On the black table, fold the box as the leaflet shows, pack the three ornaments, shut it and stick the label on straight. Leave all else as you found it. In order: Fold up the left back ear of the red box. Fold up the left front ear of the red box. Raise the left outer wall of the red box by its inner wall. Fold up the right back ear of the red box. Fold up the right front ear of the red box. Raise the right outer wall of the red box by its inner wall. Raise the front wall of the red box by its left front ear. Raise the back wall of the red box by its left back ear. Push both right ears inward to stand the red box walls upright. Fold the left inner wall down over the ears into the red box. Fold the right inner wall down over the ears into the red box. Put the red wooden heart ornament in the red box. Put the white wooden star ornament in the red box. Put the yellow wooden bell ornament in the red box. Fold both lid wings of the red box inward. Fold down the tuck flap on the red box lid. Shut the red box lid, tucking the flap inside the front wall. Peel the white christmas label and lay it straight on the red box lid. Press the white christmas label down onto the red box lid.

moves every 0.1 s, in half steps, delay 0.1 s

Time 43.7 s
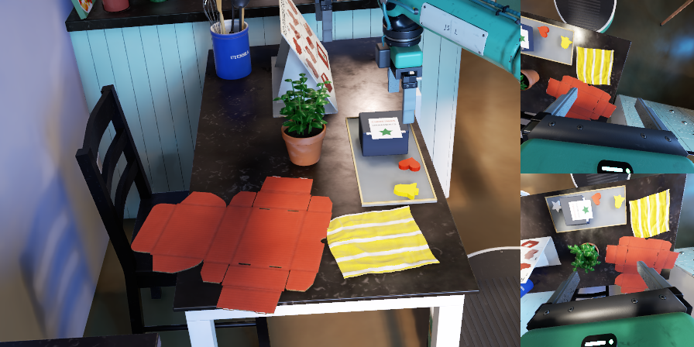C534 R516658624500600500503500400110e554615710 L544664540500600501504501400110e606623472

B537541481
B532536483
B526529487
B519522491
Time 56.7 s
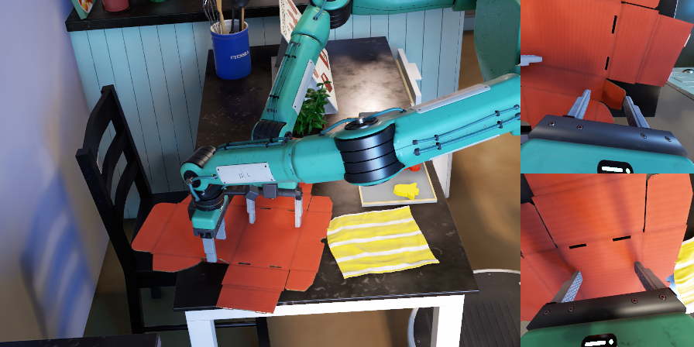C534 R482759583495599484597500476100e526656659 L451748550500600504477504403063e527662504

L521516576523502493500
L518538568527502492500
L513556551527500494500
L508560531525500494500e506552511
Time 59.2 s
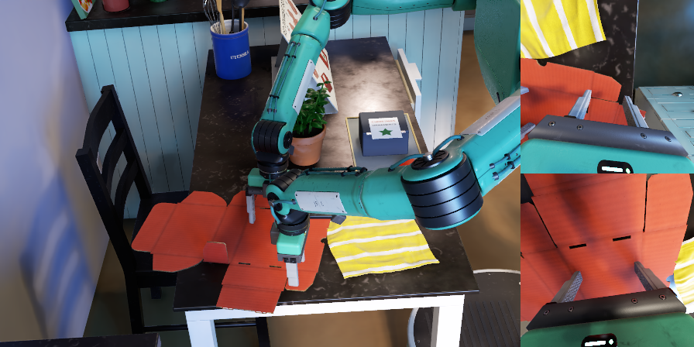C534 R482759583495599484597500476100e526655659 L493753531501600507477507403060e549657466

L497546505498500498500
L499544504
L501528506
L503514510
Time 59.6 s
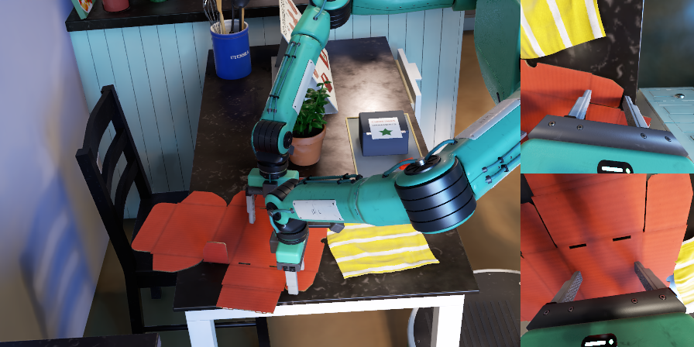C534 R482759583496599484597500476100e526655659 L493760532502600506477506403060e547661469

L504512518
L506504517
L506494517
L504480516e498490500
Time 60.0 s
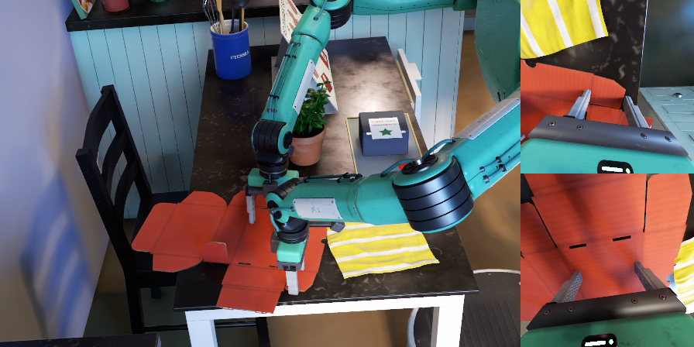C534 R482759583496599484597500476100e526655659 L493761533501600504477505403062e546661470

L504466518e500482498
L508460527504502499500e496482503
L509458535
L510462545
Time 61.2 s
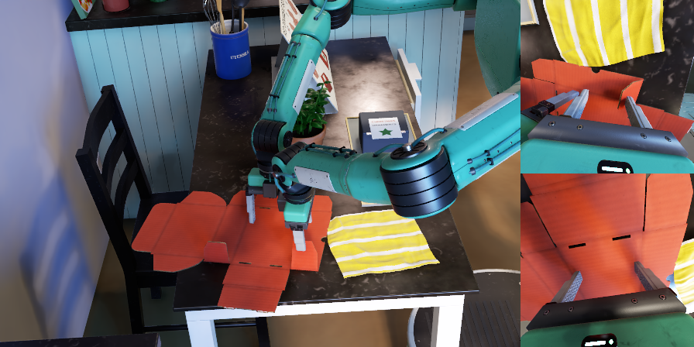C534 R482759583496599483597500476100e526656659 L499751558506598521477522405070e542660475

L503524506516500498500
L489480493504500499500
L475446483494500501500e496464499
L453436470490500503500e492460503
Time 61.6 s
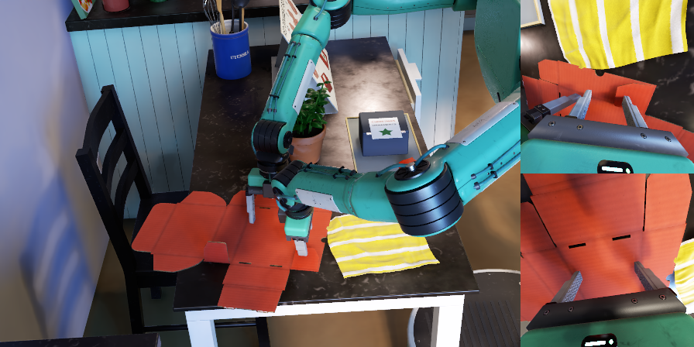C534 R482759583496599484597500476100e526656659 L498753559508595530478531408059e544662473

L438448458488500504500e491470507
L426466450488500502500
L423480444486500502500
L431498437486500504500
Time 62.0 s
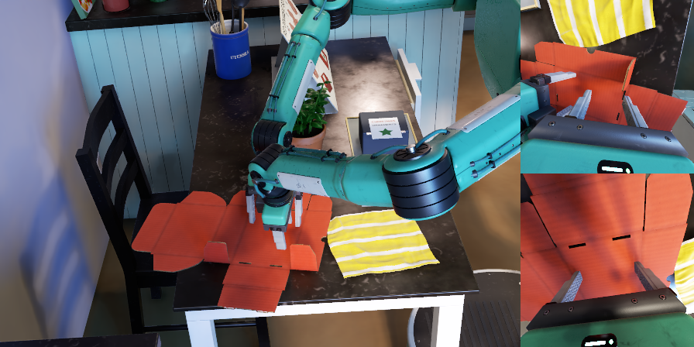C534 R482759583496599484597500476100e526656659 L484743549506597522477523405059e542658475

L442512429488500504500
L453526422488500504500e499506504
L462536418486500504500e499506504
L466540418486500504500
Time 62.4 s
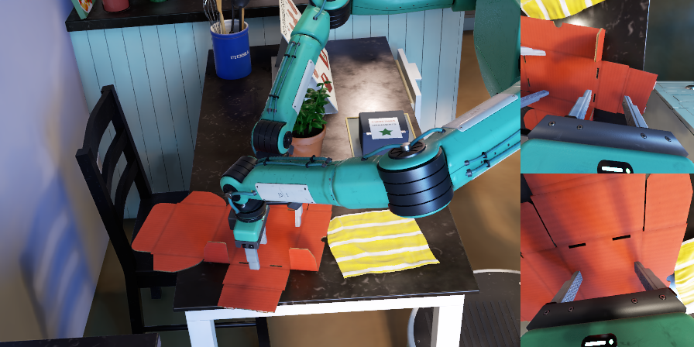C534 R482759583496599484597500476100e526655659 L473746535504599515477515404059e541659476

L469540424488500504500
L481524454
hold
L500498500498500500500
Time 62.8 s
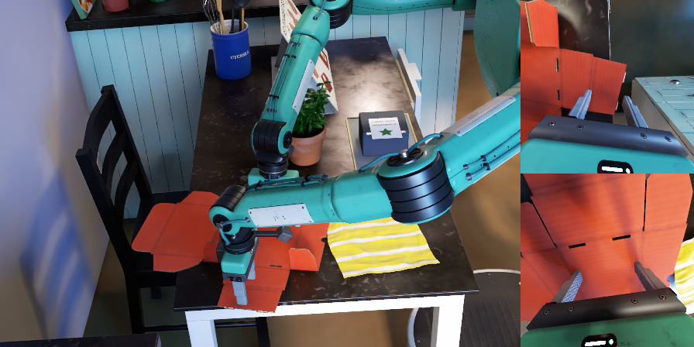C534 R482759583496599484597500476100e526655659 L467754519502600507476507403059e541662476

hold
L500502502
L503524504
L505544505500498500500
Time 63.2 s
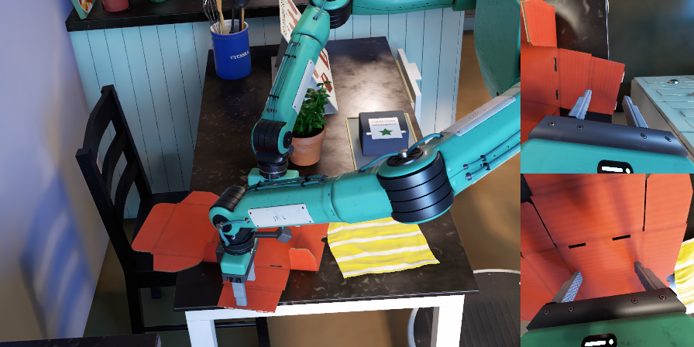C534 R482759583496599484597500476100e526655659 L467754519502600506476507403059e541663476

L503544504
L501528504
L504514512e493504511
L507510519
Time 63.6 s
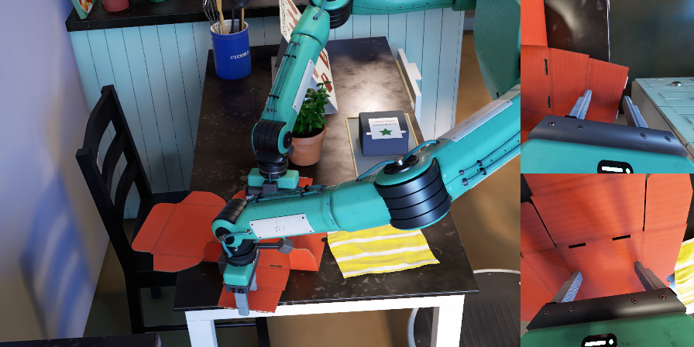C534 R482759583496599484597500476100e526655659 L467761520502600507477507403059e541666478

L507502519
L504490514
L504476514500500500500
L505462520
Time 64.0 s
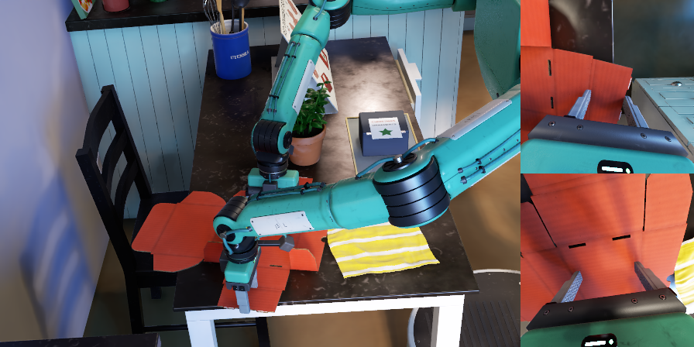C534 R482759583496599484597500476100e526655659 L467760521502600506477506403061e540665478

L509450533
L513446549506502499500
L518450572512502496507e491480509
L521462580518502496500e495490507
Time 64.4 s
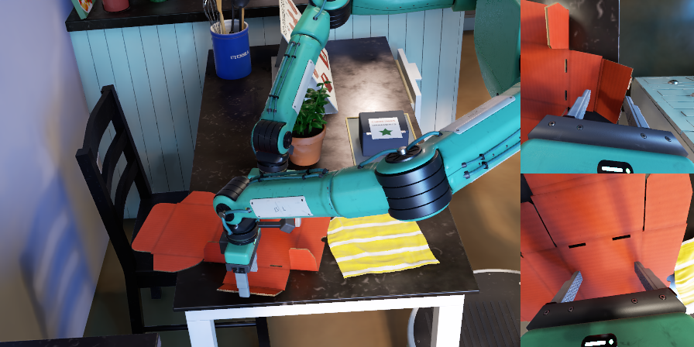C534 R482759583496599484597500476100e526656659 L469749527501600507477507403061e540659477

L505470520522500495500e510504486
L489480451527500492510e526514468
L483494426529500492500
L485506435525500494490
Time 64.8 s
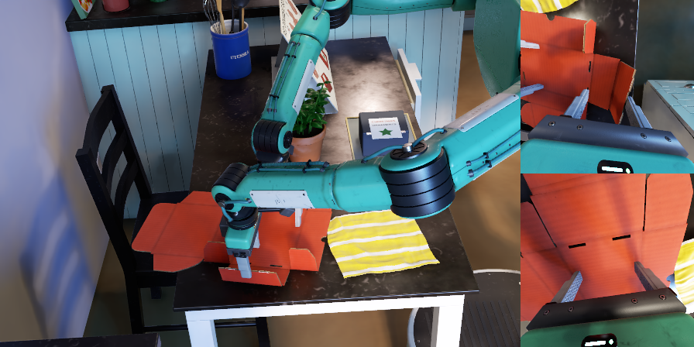C534 R482759583496599484597500476100e526655659 L469744529505598521478521405070e543659474

L491508463516500498500
hold
hold
hold
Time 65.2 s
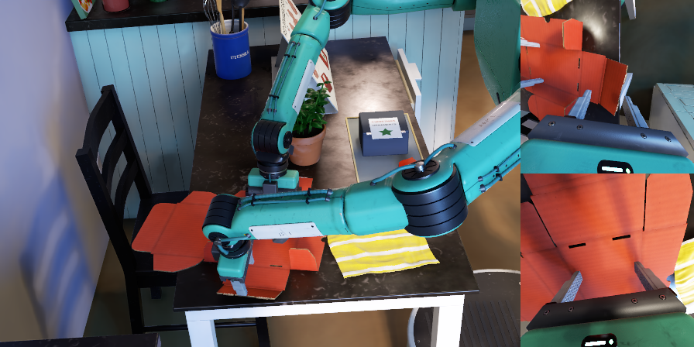C534 R482759583496599484597500476100e526655659 L467745520507594533478534408060e546664471

hold
hold
hold
L500532500512500496500
L503560504523500493500
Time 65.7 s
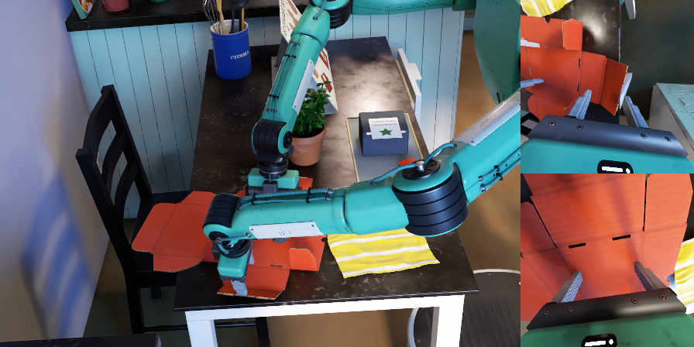C534 R482759583496599484597500476100e526656659 L467747520508593536479537410060e546666471

L508556525523500493500
L511530551518500496510
L517516566502500500500e488506516
L518508568488500504500e486484514
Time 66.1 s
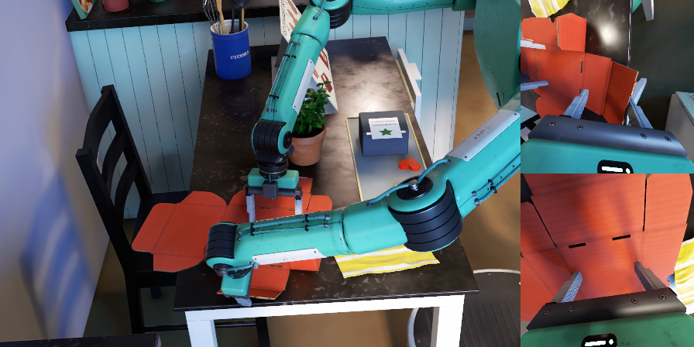C534 R482759583496599484597500476100e526655659 L469755527512587547480548415071e545674474

L514488557486500504500
L507462533486500504500
L508450527486500502500
L509446533488500502500
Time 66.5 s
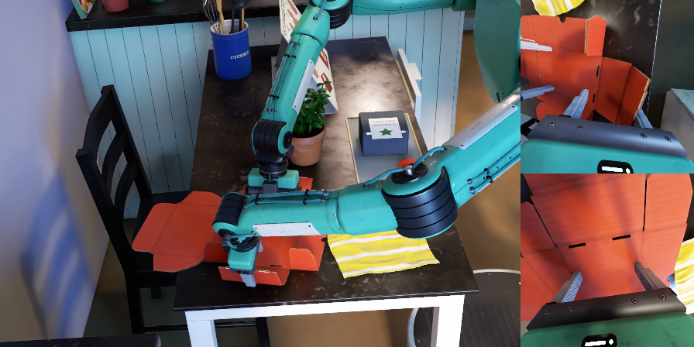C534 R482759583496599484597500476100e526655659 L471751537509592537479538410071e543668475

L513450549488500504500
L515460561488500504500e479466523
L516476568488500502500e474474534
L516490570490500501500e471486540
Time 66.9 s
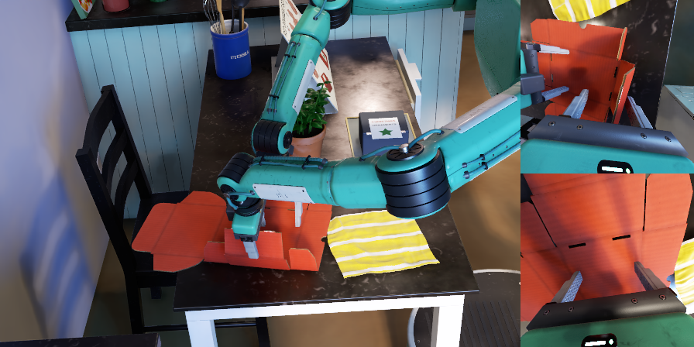C534 R482759583496599484597500476100e526656659 L474741547507596528479529407071e540660477

L518504570492500501500e475494540
L514508559492500501500e479498537
L504482514486502504500e485480522
R504514499498502500500e499512496 L494446469482502504500e498458498
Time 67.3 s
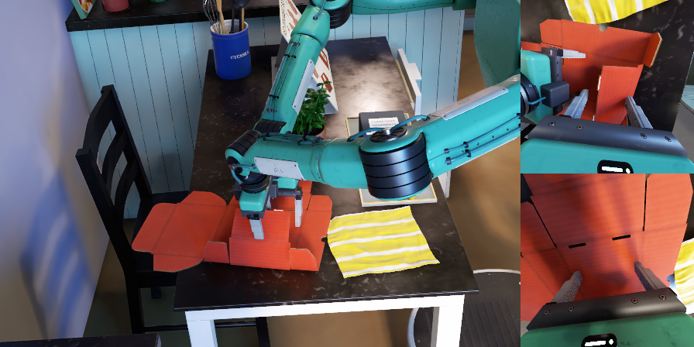C534 R482759583496599484597500476100e526656659 L477740559505598518478519404070e535655486

R504486501498508498500 L490422455480500505500
R503458506500514498500 L492420469482502504500
R502448512500524498500 L501450494491516505500
R500458514499534496460e500466502 L508478517499530504500
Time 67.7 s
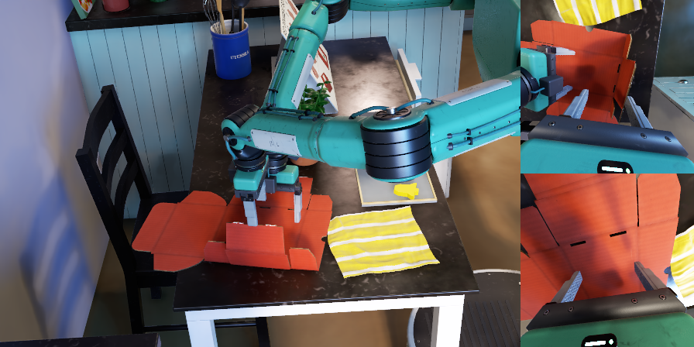C534 R482753584495599484594499466100e526650661 L475725553501600507472507404070e536646484

R498472516501538496500e501482504 L510500525503536504500
R493478519501536496500e501502518 L507510523503536504500
R491482523501536496500e501504520 L507518519503536504500
R491486525501538496500e502496512 L506522515503538504500
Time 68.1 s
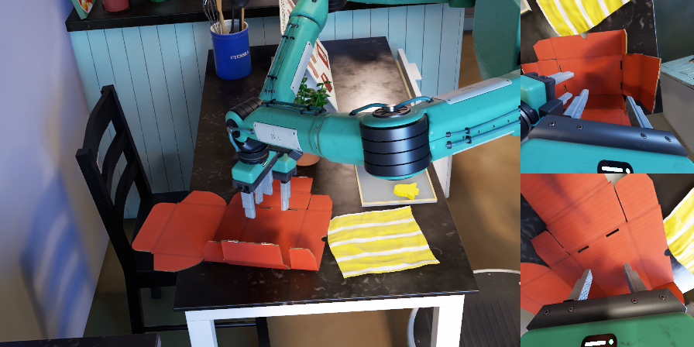C534 R481748588495599486583496444060e527647663 L476726557501600509450508414070e535647485

R490488528501538496500e501494508 L508524511503538504500
R492490527499536496500e499496506 L507526507505536503500
R490492528499536496500 L505526507505536503500
R490496528501536496500 L505526505503538506500
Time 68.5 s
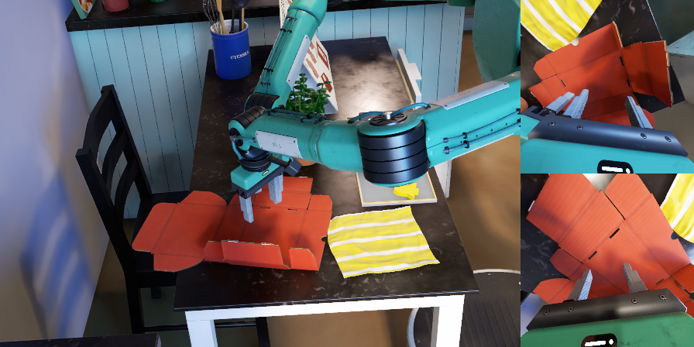C534 R479746593494599488564494423060e527644666 L477732559501599511428508432070e535650485

R488496530501536494500e500518516 L503524506503538506500e499518506
R488496530501538494500e501524520 L503524506503536504500e497514510
R488498530501538496500 L505526505503536504500e495520509
R490500528501536496500 L505526503503536504500e497524506
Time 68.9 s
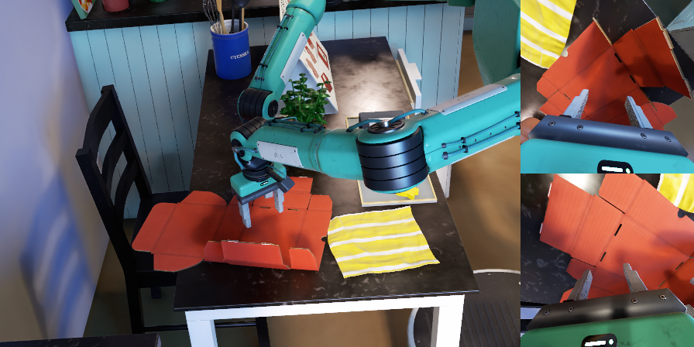C534 R475746600496599490536492407060e527645670 L477739560501599513409507458070e535655486

R489500526501536496500 L504524501503536506500e497520506
R488500526501536496500 L503524504503538506500
R488502526499536496500 L505526503503538504500
R488504526499538496500e499524510 L503526504503536504500
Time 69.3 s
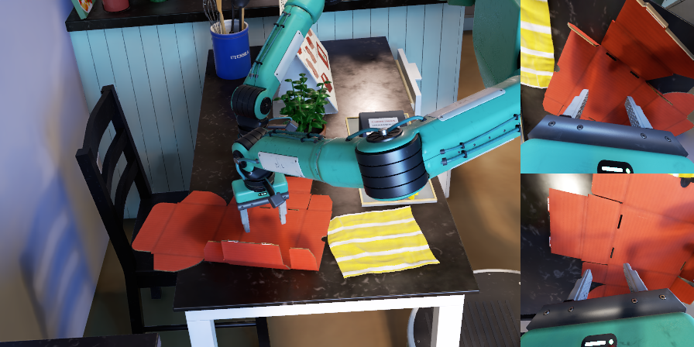C534 R473746605497600492512492401060e527645671 L478744560502599514402504482070e535657486

R487506524501538496500e499530508 L503524504503536504500
R485510524501536496500 L503524504505536503500
R480520529502530498500 L502524502505536505500
R476530530502522498500 L504530501503534504500
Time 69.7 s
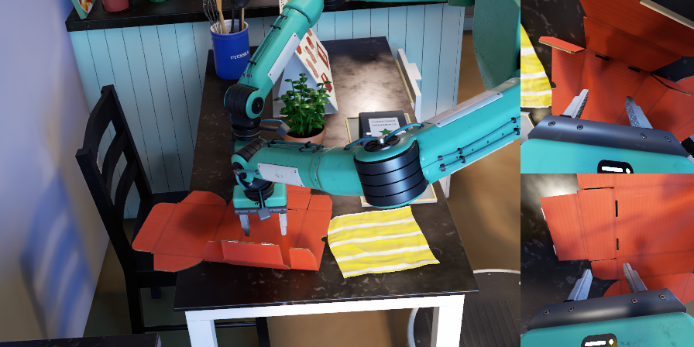C534 R468749611498600493482493402060e527650674 L478751561504599517401501514070e535663487

R482520519500512498500 L502536502500520502500
L503544504e494522517
L502536502
L502524500
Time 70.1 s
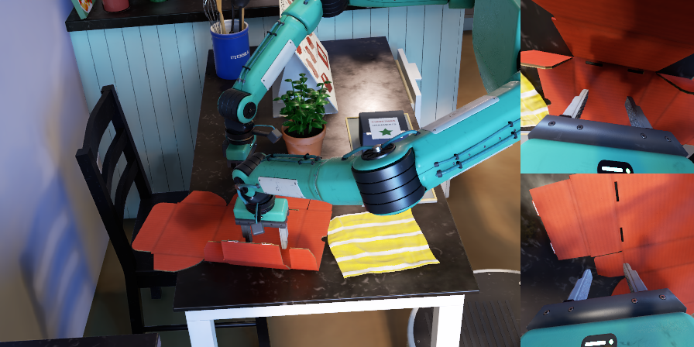C534 R466752614499600493476493403060e527653674 L478760561504599516403501523070e534667489

L502520500
L502526500500500500500
L502528500
hold
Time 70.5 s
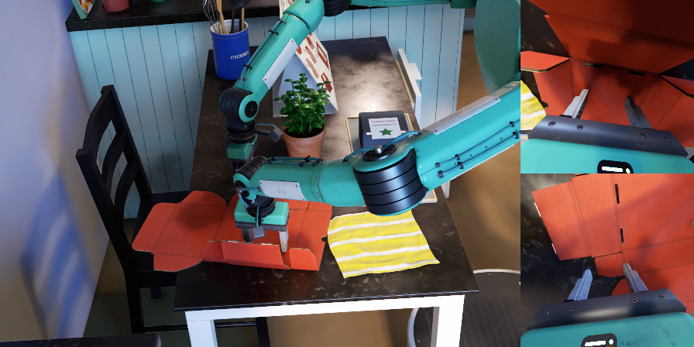C534 R466752614498600493476493403060e527654673 L478760561504599517403500523069e534668490

hold
R498500500
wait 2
R498500500
hold
